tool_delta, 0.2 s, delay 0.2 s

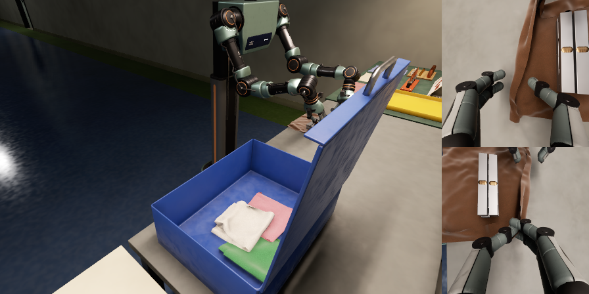R 469 565 1112, 45 86 24, 70 -18 -69, 0, tips 0 -4 145, 12 -2 145, -12 3 147. L 623 591 1203, -21 84 -50, -69 23 68, 39, tips 0 30 145, 12 -25 147, -12 -28 147. Base. Camera 1458, 0 54 84, 100 0 0

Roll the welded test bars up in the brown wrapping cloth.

R500500500t500517490i500490494m500484492 L517506526498506499505t500501500i500495500m500497500 B500500500
